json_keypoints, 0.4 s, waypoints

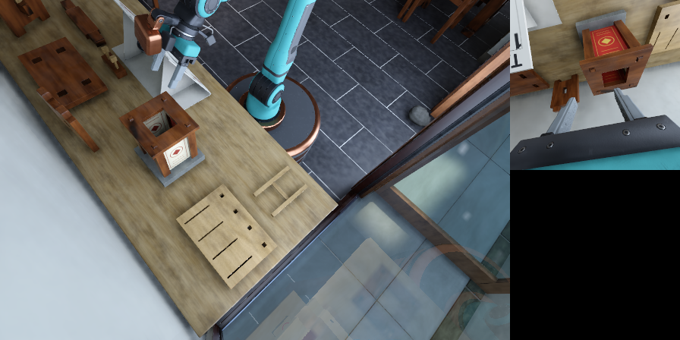R 535 239 305, 54 23 -81, -39 92 0, 68. Camera 561 812 919, -25 -35 -90, -93 34 12
{"arm": {"points": [469.8, 211.5, 402.3, 551.6, 198.3, 305.0, 517.7, 279.2, 305.1]}}

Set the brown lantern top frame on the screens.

{"done": true}
